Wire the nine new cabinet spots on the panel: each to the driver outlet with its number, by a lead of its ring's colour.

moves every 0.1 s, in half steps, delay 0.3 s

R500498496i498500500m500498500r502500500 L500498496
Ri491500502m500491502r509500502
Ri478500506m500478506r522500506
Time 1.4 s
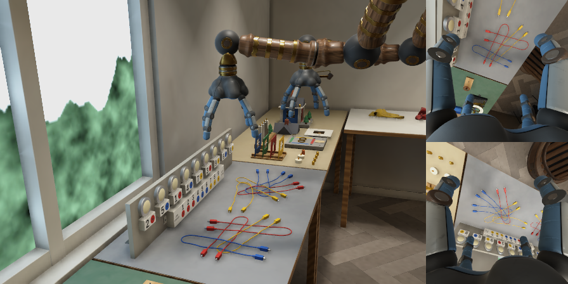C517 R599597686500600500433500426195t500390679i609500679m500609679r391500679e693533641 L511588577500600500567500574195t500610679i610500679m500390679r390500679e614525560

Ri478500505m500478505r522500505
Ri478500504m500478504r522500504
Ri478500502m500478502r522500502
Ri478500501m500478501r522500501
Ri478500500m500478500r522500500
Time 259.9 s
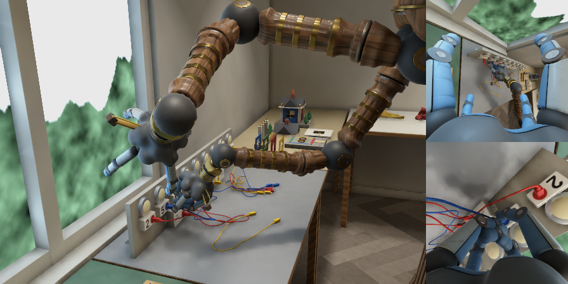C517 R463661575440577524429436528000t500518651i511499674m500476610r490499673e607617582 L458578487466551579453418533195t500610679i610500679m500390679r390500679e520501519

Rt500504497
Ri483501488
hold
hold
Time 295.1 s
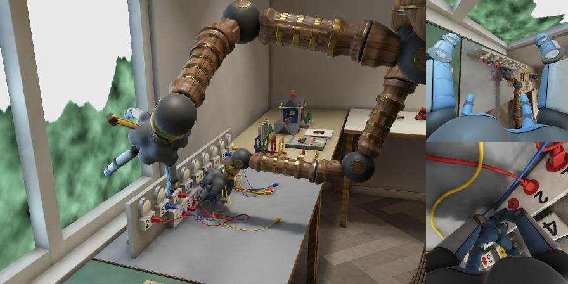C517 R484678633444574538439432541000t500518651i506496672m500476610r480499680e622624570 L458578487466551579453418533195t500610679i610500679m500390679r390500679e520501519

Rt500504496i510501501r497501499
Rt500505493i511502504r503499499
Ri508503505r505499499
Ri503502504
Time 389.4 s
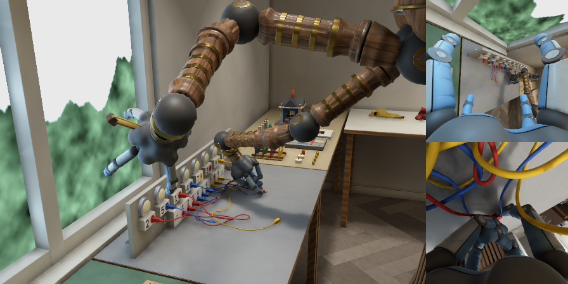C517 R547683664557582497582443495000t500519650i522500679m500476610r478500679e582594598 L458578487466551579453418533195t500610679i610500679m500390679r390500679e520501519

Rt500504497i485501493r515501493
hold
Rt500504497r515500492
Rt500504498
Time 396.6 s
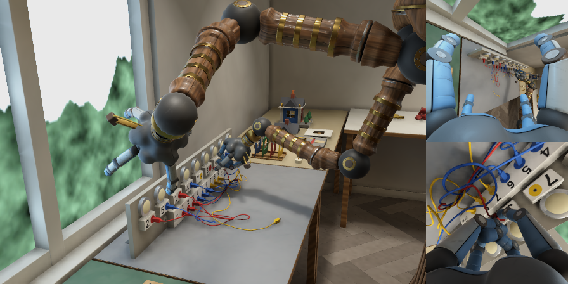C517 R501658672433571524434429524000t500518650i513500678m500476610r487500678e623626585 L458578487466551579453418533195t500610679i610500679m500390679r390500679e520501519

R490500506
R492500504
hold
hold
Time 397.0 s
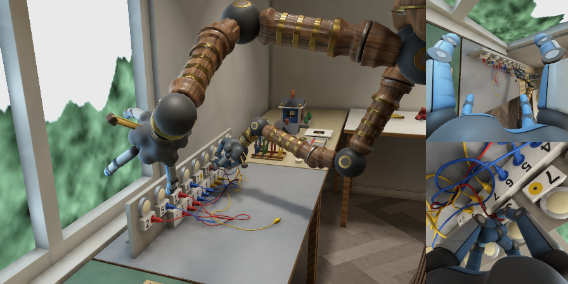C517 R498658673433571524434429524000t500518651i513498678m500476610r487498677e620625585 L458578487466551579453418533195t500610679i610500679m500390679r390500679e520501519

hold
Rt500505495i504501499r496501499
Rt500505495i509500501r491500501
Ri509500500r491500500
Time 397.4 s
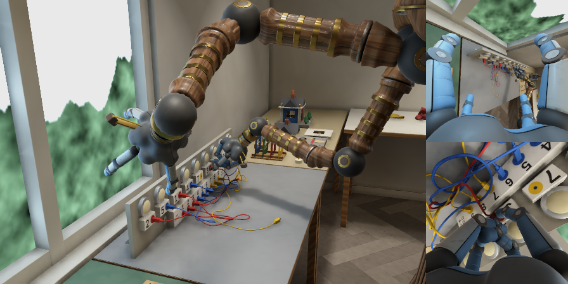C517 R498658673434571524434429524000t500518651i513496678m500476610r487497677e620624585 L458578487466551579453418533195t500610679i610500679m500390679r390500679e520501519

Ri509500500r491500500
Ri505502500r495501500
Rt500504496i502502501r499502501
Ri499502502r501502502
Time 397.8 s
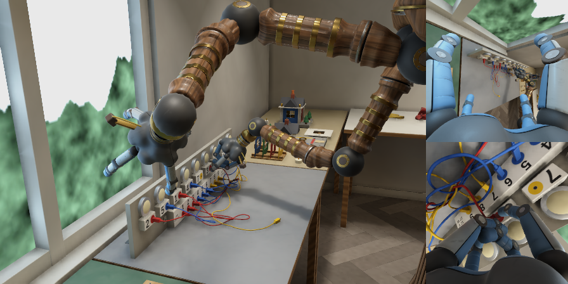C517 R497659674433571524434429524000t500519650i521496677m500476610r479497677e619624585 L458579487466551579453418533195t500610679i610500679m500390679r390500679e520501519

Rt500504497i498502502
Ri498501501r502501501
Rt500504498i499501500
Rr501501500
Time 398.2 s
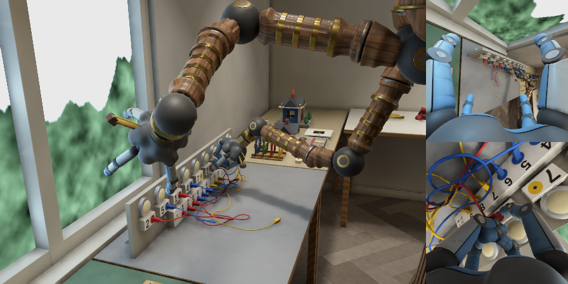C517 R497658674433570524434429524000t500518651i524499679m500476610r476499678e619624585 L458578487466551579453418533195t500610679i610500679m500390679r390500679e520501519

hold
R504498500t500505493
R512500498496500492500
R518500497493502482500e462480497
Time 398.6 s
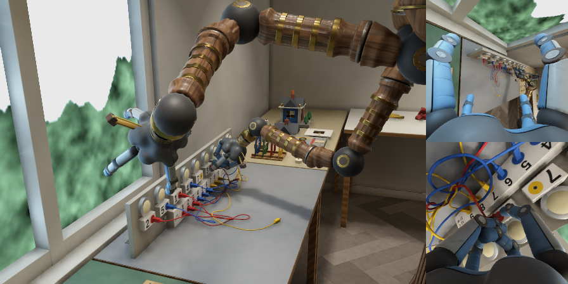C517 R497658674433570524434429524000t500518653i522500679m500476610r478500679e619624585 L458578487466551579453418533195t500610679i610500679m500390679r390500679e520501519

R518500497491504478500
R518502495491504480500
R512500496494502486500
R506498500
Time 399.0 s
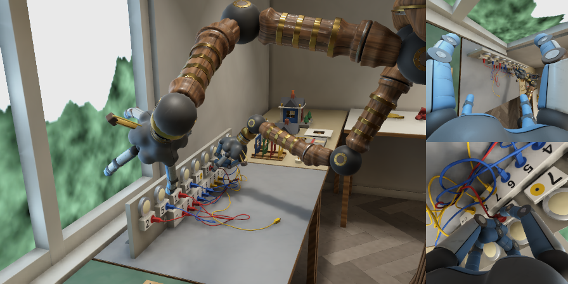C517 R500659673440577522428436527000t500519650i522500679m500476610r478500679e617623585 L458578487466551579453418533195t500610679i610500679m500390679r390500679e520501519

Rt500504497
hold
Rt500504497i491500499r509500499
Rt500504498i481500490r518500490
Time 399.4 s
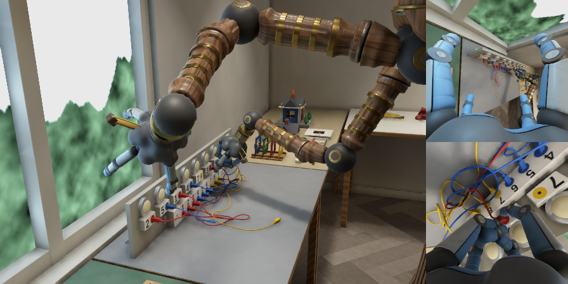C517 R502659672447582521424443530000t500518651i522500679m500476610r478500679e612620585 L458578487466551579453418533195t500610679i610500679m500390679r390500679e520501519

Rt500504496i481500489r519500489
Rt500505493i482500488r518500488
Ri483501487r517500487
Ri483502488
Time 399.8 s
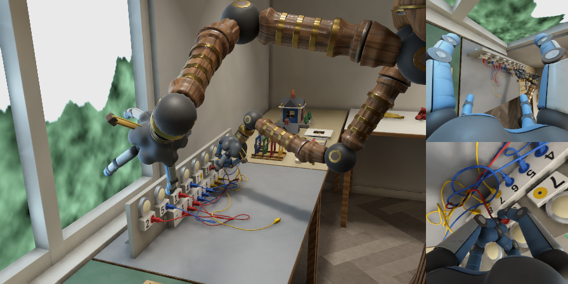C517 R502659672447582521423443530000t500517654i511499675m500476610r489500675e612620585 L458578487466551579453418533195t500610679i610500679m500390679r390500679e520501519

Rr517500488
hold
hold
Rt500504496
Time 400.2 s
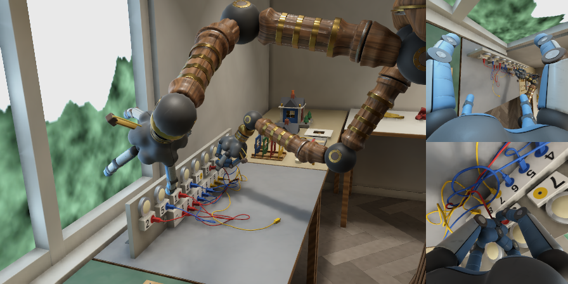C517 R502659672447582520423443530000t500519650i510499673m500476610r490500673e612620585 L458578487466551579453418533195t500610679i610500679m500390679r390500679e520501519

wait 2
R494500502500502502500
R486502504502502502500
R480502507
R474498509
R470496511t500505494
R470494511
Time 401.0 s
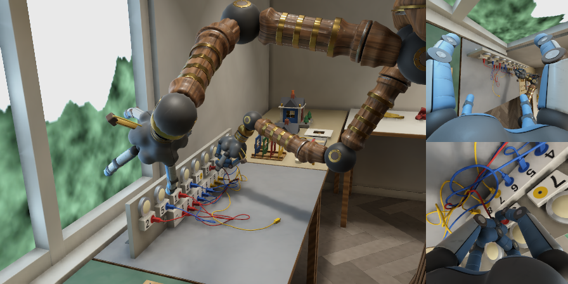C517 R501660673447582521424443530000t500518651i510496673m500476610r490497673e611620585 L458578487466551579453418533195t500610679i610500679m500390679r390500679e520501519

R472496509t500505495
R472498509
R474500509t500504496
R476500511t500504497
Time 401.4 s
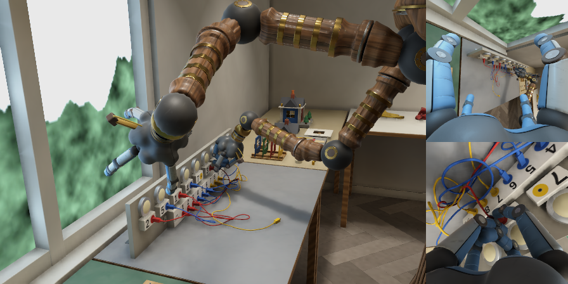C517 R498660674447582521423443530000t500519650i510488672m500476610r491489671e608617586 L458578487466551579453418533195t500610679i610500679m500390679r390500679e520501519

R476500511
R476498513
R476496511
R480498507
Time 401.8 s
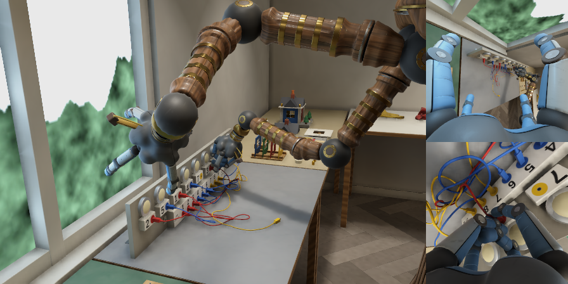C517 R497660674448583521423444530000t500518651i511484672m500476610r491485670e606616586 L459578487466551579453418533195t500610679i610500679m500390679r390500679e520502519

R490500504
R500502498
R508502496e508506492
R510500494
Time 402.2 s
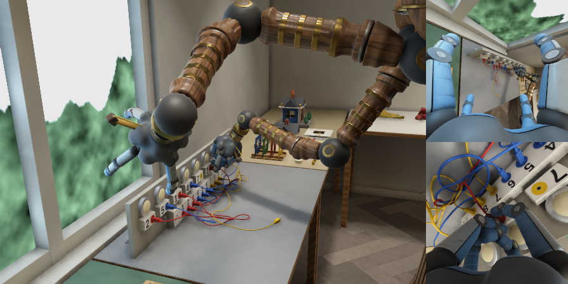C517 R497659674448583521423444530000t500518652i511483671m500476610r491484670e606616587 L458578487466551579453418533195t500610679i610500679m500390679r390500679e520502519

R506498496
Rt500505494i482507488r516505489
Rt500504495i482505488r517503489
Rt500504496
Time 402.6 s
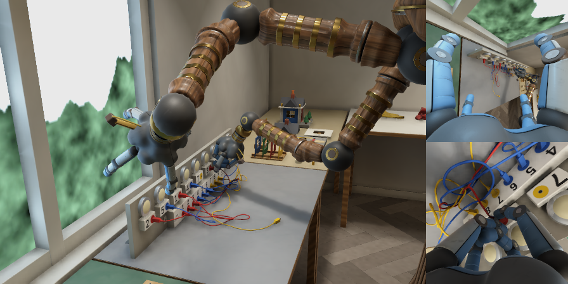C517 R499660673447582521424443530000t500518651i511492673m500476610r491493672e609619585 L458579487466551579453418533195t500610679i610500679m500390679r390500679e520502519

Ri504501499r494500500
Rt500504497i509500501r491500501
R498496500t500504497i509500500
Rt500504498i509500500r491501500
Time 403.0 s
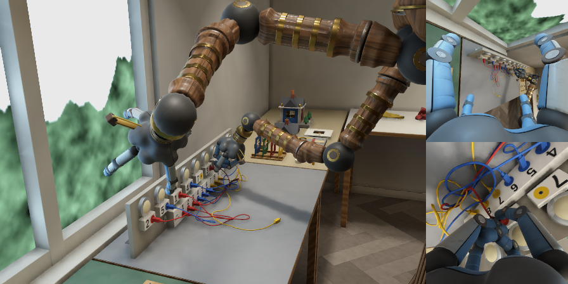C517 R499660673447582522424443530000t500518651i511495673m500476610r491496672e610619585 L458578487466551579453418533195t500610679i610500679m500390679r390500679e520501519

Rt500504496i510502502r489502503
Rt500505493i505503504r493503505
Ri499503503r500502503
Ri496502502r503502502
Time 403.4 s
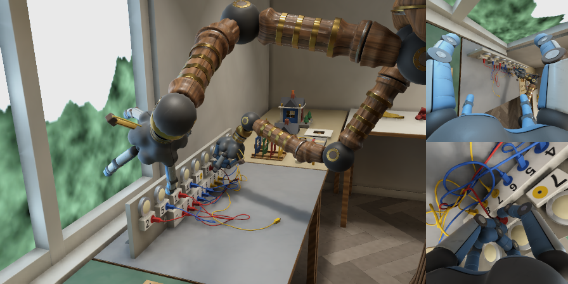C517 R499660673446582522424442530000t500517653i519495673m500476610r482496672e610619585 L458578487466551579453418533195t500610679i610500679m500390679r390500679e520501519

Rt500504495i498502502r502501502
hold
Rt500504496
hold
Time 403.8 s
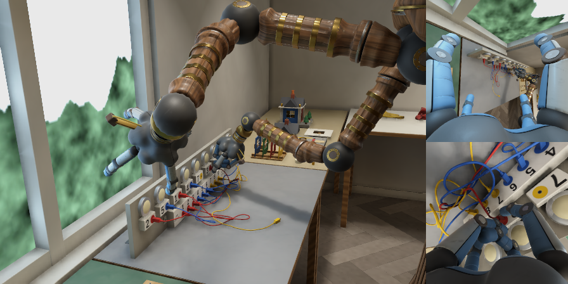C517 R499660673446582522424442530000t500519650i523499677m500476610r478499676e610619585 L458578487466551579453418533195t500610679i610500679m500390679r390500679e520501519

Rt500504497
R504496500t500504497
R514480496t500504498
R530464487500502500500
R551458470500510500500
R568462452500518500500t500505493
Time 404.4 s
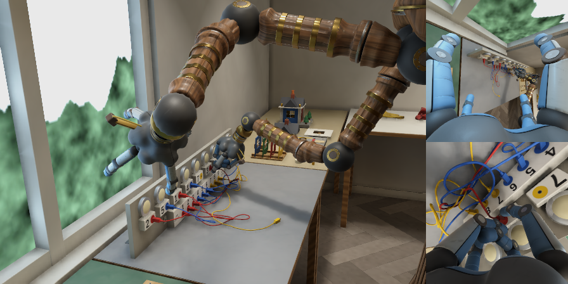C517 R499660673446582522424442530000t500518652i523500678m500476610r477500678e610619585 L458578487466551579453418533195t500610679i610500679m500390679r390500679e520501519

R560482440500530500500e581536485
R546508434500542500500e580532489
R542522427500550502500
R543524423500556502500
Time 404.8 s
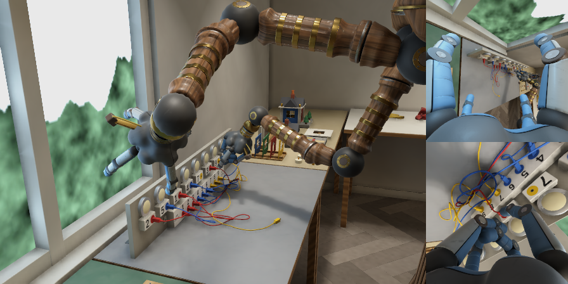C517 R509652666448581526427442535000t500518653i523500678m500476610r477500678e620624581 L458578487467551579453418533195t500610679i610500679m500390679r390500679e520501519

R545522419500558500500
R545522417502558500500t500504496
R545522419502558500500t500504497
R543522419502558498500t500504497
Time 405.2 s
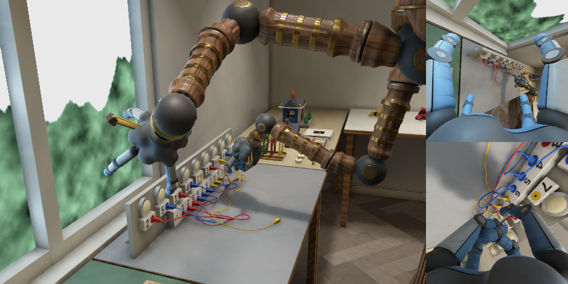C517 R519655651459580543445441559000t500519651i523500678m500476610r477500678e638631579 L458578487466551579453418533195t500610679i610500679m500390679r390500679e520501519

R543522419502558498500t500504498e474484437
R543522417502558498500e468478429
R545524417500558498500e464474433
R545522421502558498500t500505493e460472435
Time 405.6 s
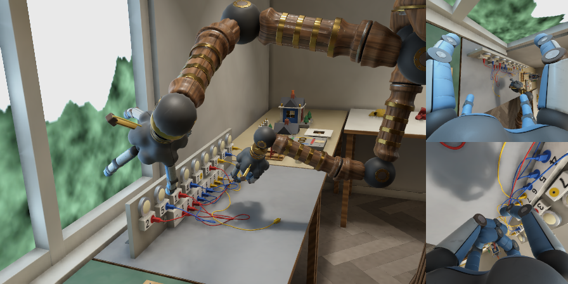C517 R528659636477579556472439574000t500518652i523500678m500476610r477500678e642631574 L458578487466551579453418533195t500610679i610500679m500390679r390500679e520501519

R545522421502558498500t500505492
R543522421502560498500t500505493
R543520423502560498500e451452416
R543520425500558498500e447436394
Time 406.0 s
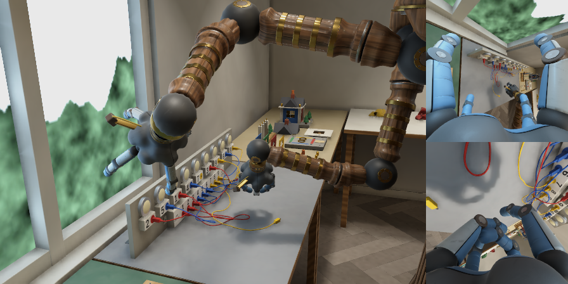C517 R539664619504579562505438578000t500518654i523500678m500477610r477500678e638627561 L458578487466551579453418533195t500610679i610500679m500390679r390500679e520501519

R538518431500550498500t500504496e453436406
R530514449500536496500t500504497e460448435
R519508471500522498500e471462461
R508506490t500504497e481476477
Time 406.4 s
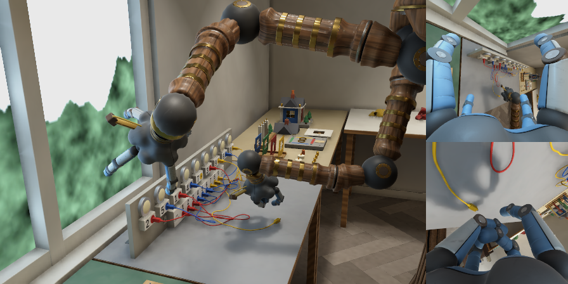C517 R550669600533577554542437565000t500519650i523500678m500476610r477500678e630618544 L458578487466551579453418533195t500610679i610500679m500390679r390500679e520501519

R504504498t500504497e486484486
R502502500t500504498e488486488
R502500500t500504496e488488492
Rt500505493
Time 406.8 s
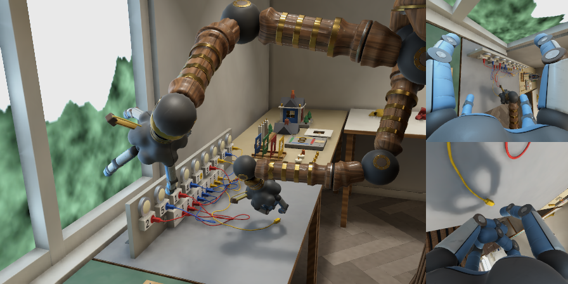C517 R554672592544577547552436556000t500518652i523500678m500476609r477500678e625610533 L458578487466551579453418533195t500610679i610500679m500390679r390500679e520501519

hold
Rt500505493
hold
R504506502e490494498
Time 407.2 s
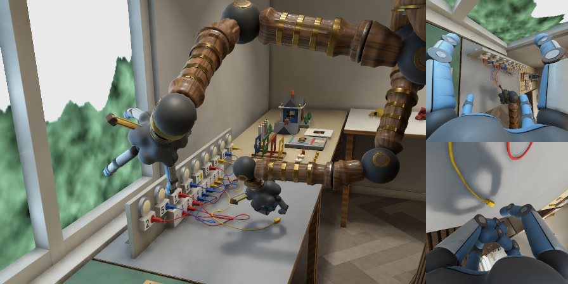C517 R554672592544577547552436556000t500518652i523500678m500476610r477500678e624608531 L458578487466551579453418533195t500610679i610500679m500390679r390500679e520501519

R504520502t500504496e484484489
R502534500t500504497e482486493
R502544500500502500500e484498505
R504542502t500504497e488504514
R504528502t500504498
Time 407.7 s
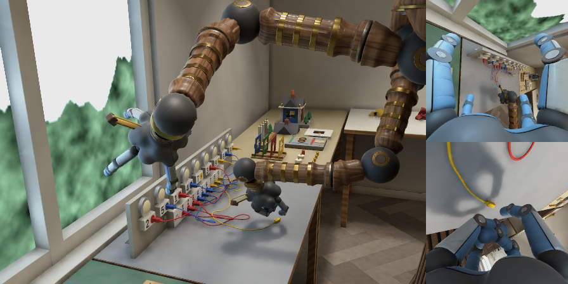C517 R554674592544577547552436556000t500519650i523500678m500476610r477500678e623607530 L458578487466551579453418533195t500610679i610500679m500390679r390500679e520501519

R502512500
hold
Rt500505493
Rt500505492
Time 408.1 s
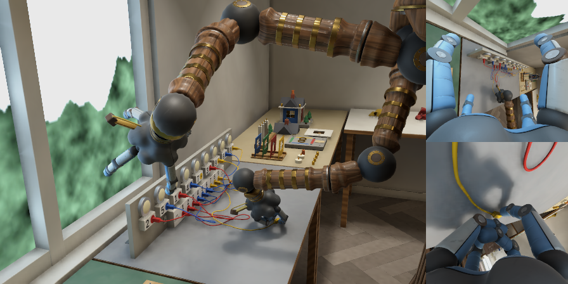C517 R554683592545576547552435555000t500518653i523500678m500476610r477500678e622607532 L458578487466551579453418533195t500610679i610500679m500390679r390500679e520501519

Rt500505493i497500501r503500501
Ri488500497r512500497
Ri487500496r513500496
Rt500504496i486500494r514500494
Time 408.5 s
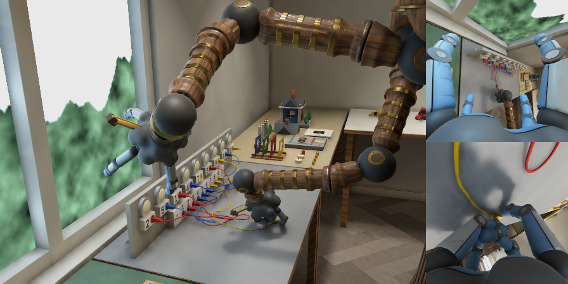C517 R554683592544577547553436556000t500518651i523500678m500476610r478500678e622607532 L458578487466551579453418533195t500610679i610500679m500390679r390500679e520501519

Ri486500493r515500493
Rt500504497i485500492r515500492
Rt500504497
Rt500504497
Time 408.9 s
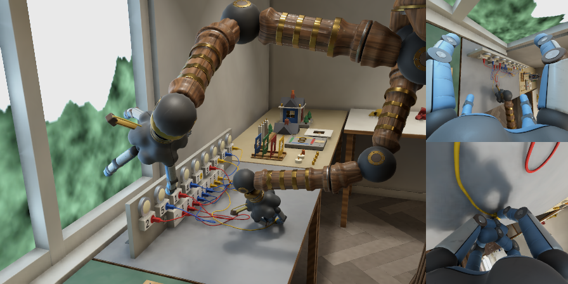C517 R554683592544577547553436556000t500519651i514500677m500476610r486500677e622607532 L458578487466551579453418533195t500610679i610500679m500390679r390500679e520501519

Rt500504498
Rt500504496
hold
hold
R502492502
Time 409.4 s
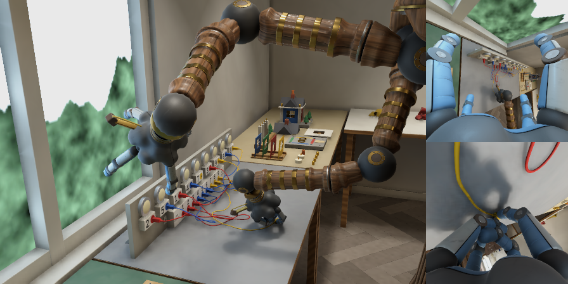C517 R554683592544577547553436556000t500517653i514500677m500476610r487500677e622607532 L458578487466551579453418533195t500610679i610500679m500390679r390500679e520501519

R502482502
R502468500
R504458500
R504464500
R502476500
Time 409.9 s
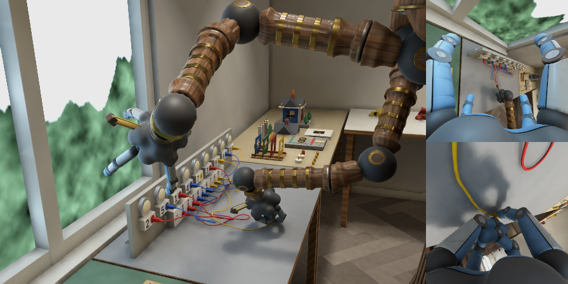C517 R554681592544577547553436556000t500518653i514500677m500476610r487500677e622607531 L458578487466551579453418533195t500610679i610500679m500390679r390500679e520501519

R502488502
hold
hold
hold
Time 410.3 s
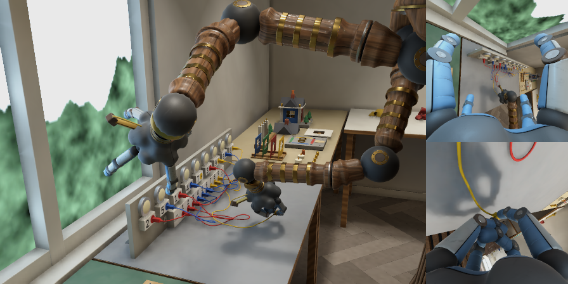C517 R554674592544577547553436556000t500518653i514500677m500476610r487500677e623606529 L458578487466551579453418533195t500610679i610500679m500390679r390500679e520501519

Rt500505493i486500493r514500493
Ri482500488r518500488
hold
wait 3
Ri482500489
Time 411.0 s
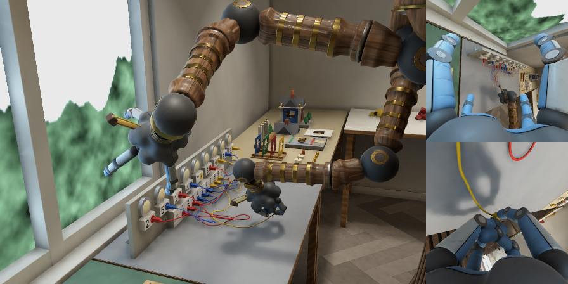C517 R554674592544577547553436556000t500518650i514500677m500476610r487500677e623606529 L458578487466551579453418533195t500610679i610500679m500390679r390500679e520501519

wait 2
R496484508500492500500
R487470516500482500500
R475472529500466500500
R465478543500450500500e524522513
R458478547500444500500e529526517
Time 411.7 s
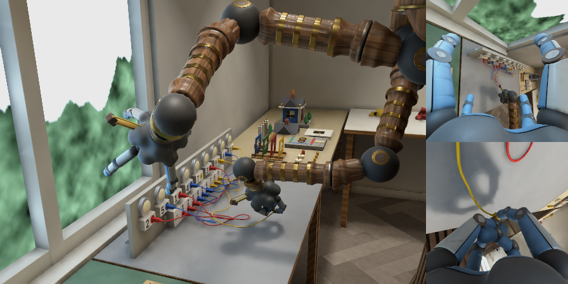C517 R553672593542577549550436558000t500518651i514500677m500476610r487500677e623606529 L458578487466551579453418533195t500610679i610500679m500390679r390500679e520501519

R458478549500442500500e533532525
R458480551500442502500e537534533
R458480551500442502500e535536539
R458480553500442502500e533536545
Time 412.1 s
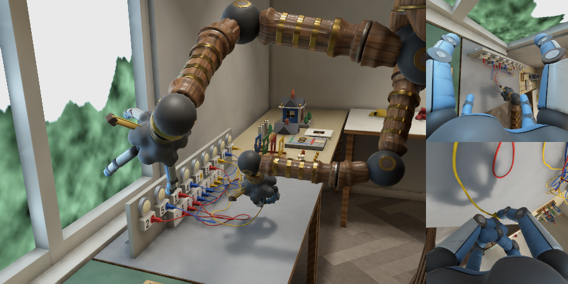C517 R544667602522577560525436573000t500518650i514500677m500476610r487500677e628611532 L458578487466551579453418533195t500610679i610500679m500390679r390500679e520501519

R458480555500442502500
R458480553500442502500
R458480555500442502500
R458478557500442502500
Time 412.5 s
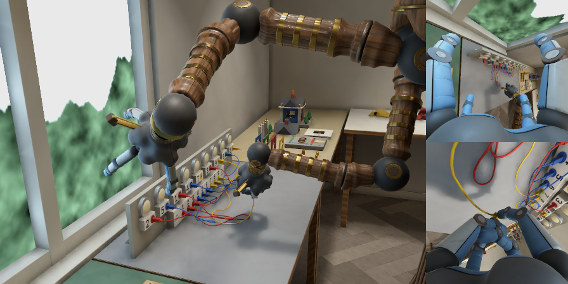C517 R533663614494577564491436576000t500518650i514500677m500476610r487500677e637619540 L458578487466551579453418533195t500610679i610500679m500390679r390500679e520501519

R458478557500442502500
R458480557500442502500
R458480557498444502500
R462482553498448502500
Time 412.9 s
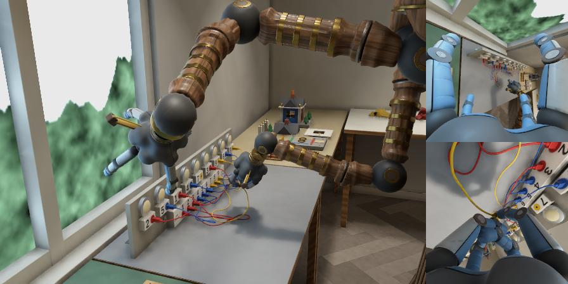C517 R523659624470577557463436567000t500518651i514500677m500475610r487500677e642626554 L458578487466551579453418533195t500610679i610500679m500390679r390500679e520501519

R466484549498452504500e463494521
R462494545498458504500e448486510
R450512544500464502500e434482514
R449524540500474502500
